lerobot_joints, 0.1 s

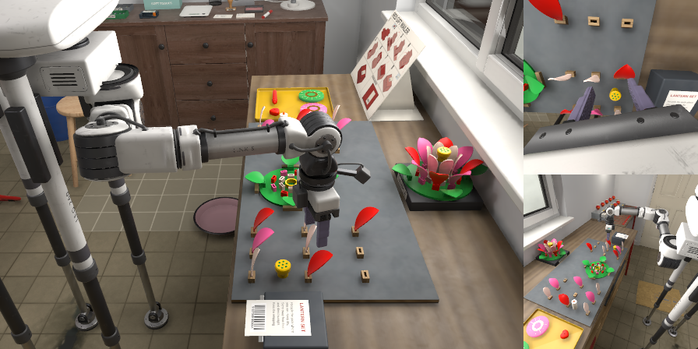R joints 79 107 -91 94 107 -87 -2, 700 -274 127, 1 1 -100, 28 -96 0, 59. Torso joints 532. Base. Camera 628 -945 733, -4 82 -57, 100 3 -3
{"j1.pos": 79.1, "j2.pos": 106.8, "j3.pos": -91.4, "j4.pos": 94.0, "j5.pos": 106.9, "j6.pos": -86.7, "j7.pos": -1.9, "grip.pos": 54, "t1.pos": 531.9, "forward.pos": 0.0, "left.pos": 0.0, "turn_left.pos": 0.0}

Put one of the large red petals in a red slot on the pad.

{"j1.pos": 77.6, "j2.pos": 107.0, "j3.pos": -93.5, "j4.pos": 89.3, "j5.pos": 106.6, "j6.pos": -86.2, "j7.pos": 8.5, "grip.pos": 54, "t1.pos": 532.7, "forward.pos": 0.0, "left.pos": 0.0, "turn_left.pos": 0.0}
